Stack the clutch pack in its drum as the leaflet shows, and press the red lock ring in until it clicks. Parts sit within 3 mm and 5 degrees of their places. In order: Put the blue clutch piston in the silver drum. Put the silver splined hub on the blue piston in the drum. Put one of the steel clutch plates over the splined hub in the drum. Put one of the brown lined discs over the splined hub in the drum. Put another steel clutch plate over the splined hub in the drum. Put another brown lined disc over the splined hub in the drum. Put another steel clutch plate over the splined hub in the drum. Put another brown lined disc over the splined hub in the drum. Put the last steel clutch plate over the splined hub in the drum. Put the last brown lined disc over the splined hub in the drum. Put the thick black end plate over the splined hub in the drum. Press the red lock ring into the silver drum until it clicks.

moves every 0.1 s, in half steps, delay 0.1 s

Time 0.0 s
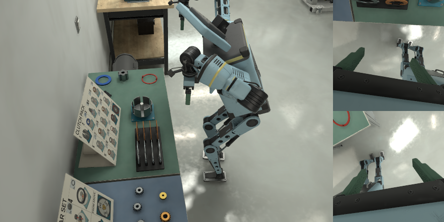C545 R525733674499600500507500600110e589689716 L525724492500600500508500600110e588698457

hold
R500502500 L500498500
Re499494502 L500492500e501494498
R500502500e500488503 L503484500e501486498
Re500480503 L503478500e502478497
R500504500e499476504 L500474500e504472498
Re500470503 L500468500500500503500e506464499
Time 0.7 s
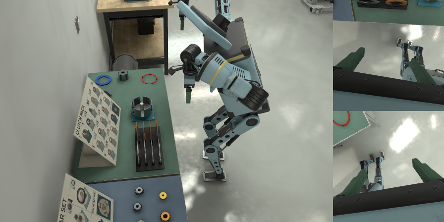C545 R525733674499600500507500600110e589687717 L526721491499600500508500600110e589695457

Re499464502 L502464501e506460499
Re499460502 L503460500e506452499
Re499456502 L501458498e507448501
Re498454499 L500458500e509446502
Re498454496 L500460500e509446502
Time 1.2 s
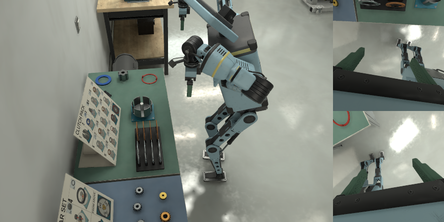C545 R524733674499600500507500600110e589677717 L526710491498600500508500600110e590683457

Re498454493 L500462500e510446503
R500500500e498456493 L500464500e509448505
Re499462492 L500470500e509454505
R502498501e501468493 L498476499e506462505
R502498501e502476494 L497482500e502470504
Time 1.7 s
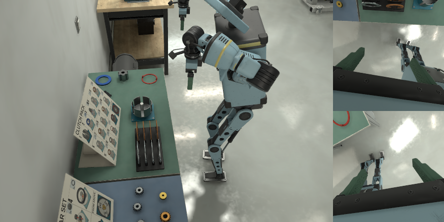C545 R524733674499600500507500600110e589665716 L527700491498600500508500600110e593669458

Re502484494 L497486500500500500500e499478504
R500498500 L497496500500500497500e493490502
R500498500 L497500500
L497500500
L500498500
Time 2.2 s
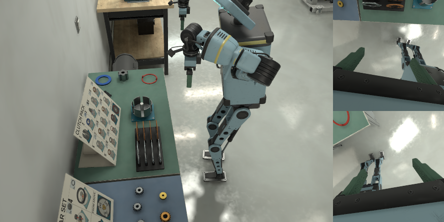C545 R524733674500600500507500600110e589661714 L525698492500600500508500600110e592664459

hold
hold
B501501503
B506503512
B513506526
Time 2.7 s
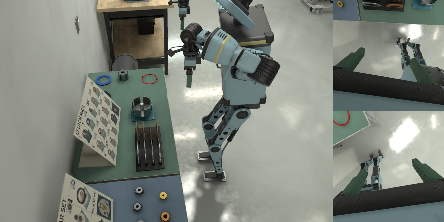C545 R524733674499600500507500600110e588661714 L526698491500600499508501600110e592664459

B520510541
B525514553
B529517562
B532518569
B534519573
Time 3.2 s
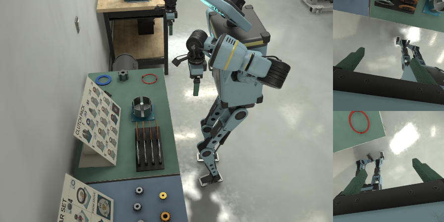C545 R504733659499600500493500600110e557661705 L530698478500600499494501600110e602664453

B534519573
B532519569
B529517563
B525514554
B520511542
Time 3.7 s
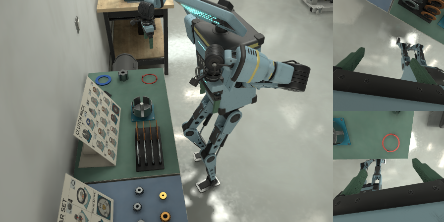C545 R471733620500600500467500595110e511661680 L543698452500600500468500595110e620664448

B514507529
B506503514
hold
hold
hold
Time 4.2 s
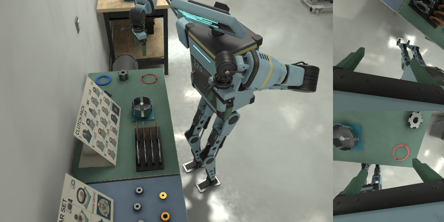C545 R460733601500600500457500590110e496661668 L552698443500600500457500591110e626664447

hold
hold
hold
hold
R502500501
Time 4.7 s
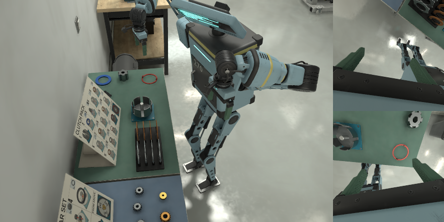C545 R460733601499600500457500590110e496661668 L552698443500600500458500591110e626664448

R499500502 L500500500
R489498504499502502500
R479494511495506504500
R467492520491508505500
R455490531487510507500
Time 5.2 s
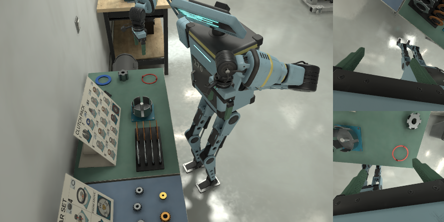C545 R458732602498600498459501591110e497662670 L552698443500600500458500591110e626664448

R444490540484514511500
R436492547483516512500
R431496556483518512500
R427504565481518511500
R426514572481520511500
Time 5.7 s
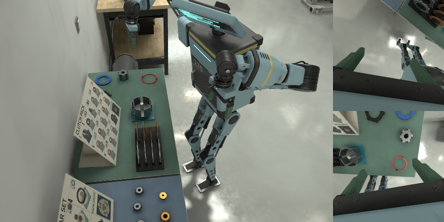C545 R443730614488598484470512595110e500673681 L552698443500600500458500591110e626664448

R427528575480520510500
R429542572481520508500
R434556565484518505500e495598526
R439568556485516503500e492604517
R444580543486514502500e482604506
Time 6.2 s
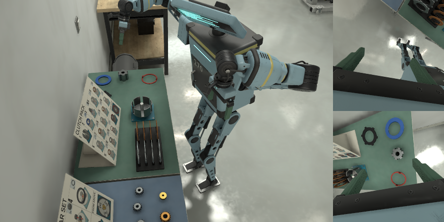C545 R424739633477593470486527595110e500697692 L552698443500600500458500591110e626664448

R449586526490510500500e482600494
R455594513491508498500e474590485
R460594497492504497500e474584478
R465586483495502496500e472574471
R471578472497500498500e470564467
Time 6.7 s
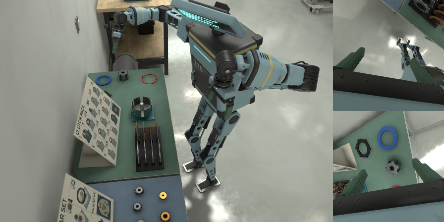C545 R411763640476589462495538592110e495723690 L552698443500600500458500591110e626664447

R476574466498498496500e471554465
R481562465500496497500e476546466
R485548468500496500500e479534471
R489538471500496500500
R492528478
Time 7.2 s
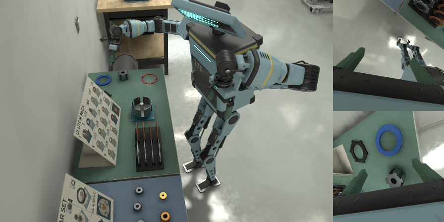C545 R404781632480589460494540592110e488737681 L552697443500600499458501591110e626664448

R494514488500498500500
hold
hold
hold
hold
R494504498505500496460
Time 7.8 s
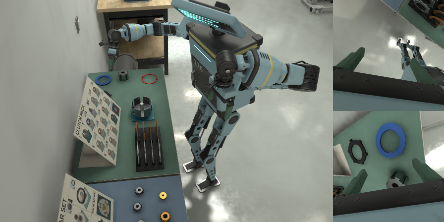C545 R403785628481589459492540591110e486740678 L552698443500600499458501591110e626664448

R486510495512500494460
R477520490520498490460
R470526489526496490460
R466526489530496488466
R466526489533496487500
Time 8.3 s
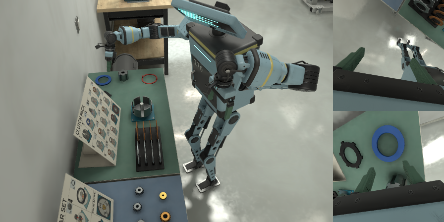C545 R399789627487595471493528596060e478743669 L552698443500600499458501591110e626664448

R466524489531496489500
R469522491529496489500
R475518493523496490500
R484512495518498494500
R491506498
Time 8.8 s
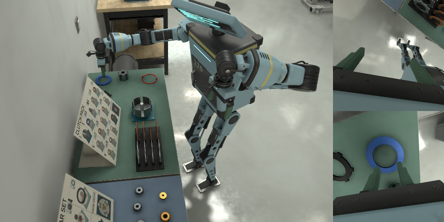C545 R391795624499600496491504600040e466741647 L552698443500600499458501591110e626664448

hold
hold
R500500500
R498502499
R498510496
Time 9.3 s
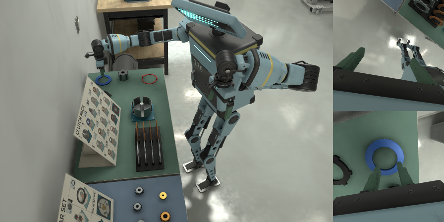C545 R390796624500600500491500600040e464740643 L552698443500600499458501591110e626664448

R498518493
R496526492500498500500
R495530491
R496532492
R496530495
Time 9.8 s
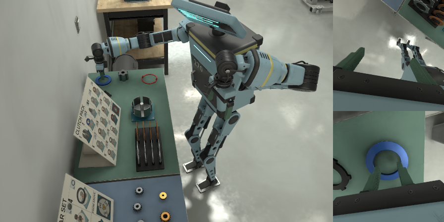C545 R389802622500600500490500600040e464741640 L552698443500600499458500591110e626664448

R497526498
R498520499
R500512500
R502504501500500500523
R500498500
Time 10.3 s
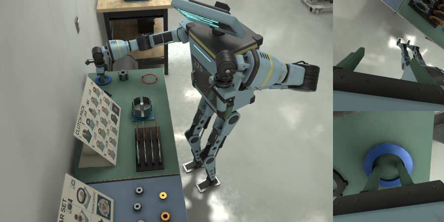C545 R389808621500600500490500600040e464743636 L552698443500600499458500591110e626664448

R500496500
hold
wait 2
R500496500
R501482498
R509466492
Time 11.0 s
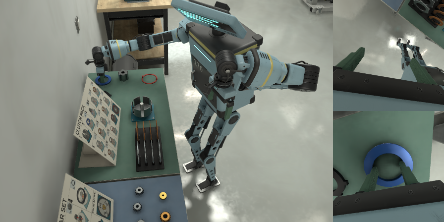C545 R389807621500600500490500600052e464743637 L552698443500600499458500591110e626664448

R528462471
R550470448
R564472433e519516538
R570472426e514512528
R573472422
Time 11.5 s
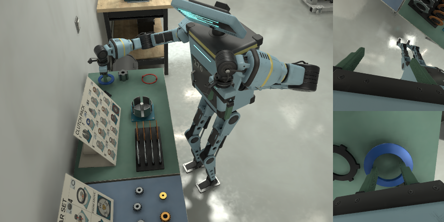C545 R398798612499600500490500600052e467745645 L552698443500600499458500591110e626664448

R576474422
R573470422
R573470422
R573470422e495504481
R573470422e488484483
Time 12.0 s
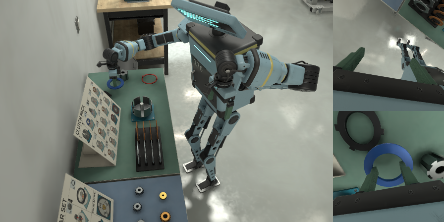C545 R417790591499600500490499600052e469749647 L552698443500600499458500591110e626664448

R573470422e482474481
R573470422e480470474
R573472422500500497500e477468467
R572472424e476466459
R572482424e480474451
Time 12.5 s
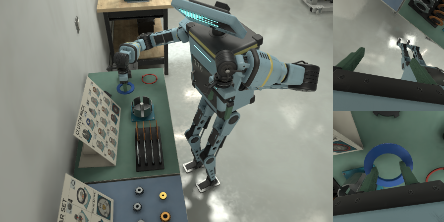C545 R436782571499600500490500600052e465743640 L552698443500600499458501591110e626664448

R571488421e483482444
R570500420e485484438
R569512422e492498433
R556514435
R541512451
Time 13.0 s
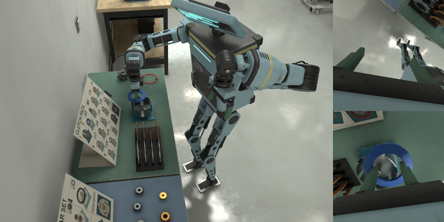C545 R455781549500600500490500600052e461738625 L552698443500600499458501591110e626664448

R524508473500500500500
hold
hold
hold
hold
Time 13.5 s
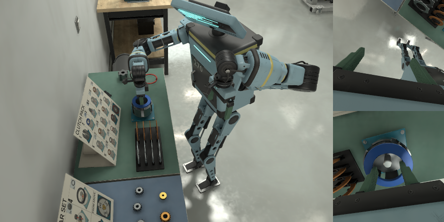C545 R461783543500600501490499600052e461740618 L552698443500600499458501591110e626664448

hold
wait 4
R500508497
R498516496499500502500
R500524497
R500528500
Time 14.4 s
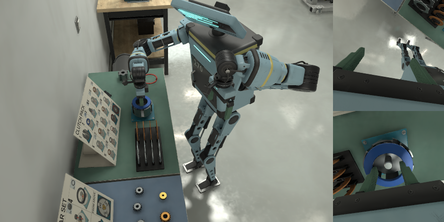C545 R461785542500600500490500600052e461741618 L552698443500600499458500591110e626664448

R500534500
R500538500
R500540500
R500538500
R500528500
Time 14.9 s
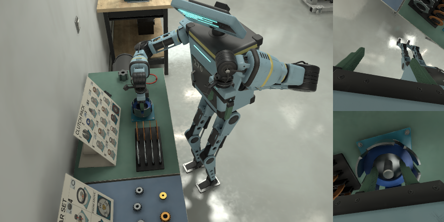C545 R461796542499600500490500600052e463746619 L552698443500600499458500591110e626664448

R501518498498500499490
R501510498
R500506500500500500500
hold
hold
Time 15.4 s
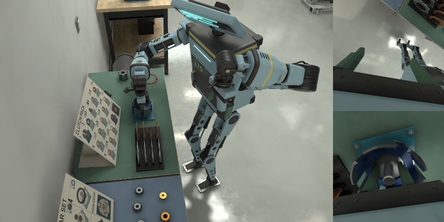C545 R461799542500600499490501600042e464748619 L552698443500600499458500591110e626664448

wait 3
R500482500
R500464500
R499442502e490470500
R498432506500500500540e488464503
R490434523500504500540
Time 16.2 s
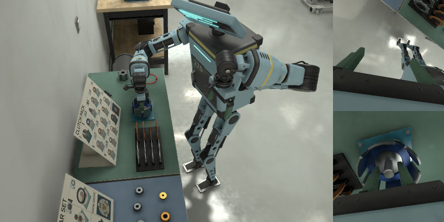C545 R461792542500600499490501600042e463745619 L552698443500600499458500591110e626664448

R480452545501508498534
R466466570500510500500
R457478588500512500500
R455486594500514500500
R456490595501516498500
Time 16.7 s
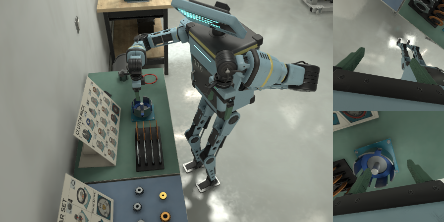C545 R454780556499600499497501600086e461738632 L552698443500600500458500591110e626664448

R458498596501516498500
R458504596500514500500e523482584
R458510596500514500500e527480579
R460512598500516500500
R460514598500516500500
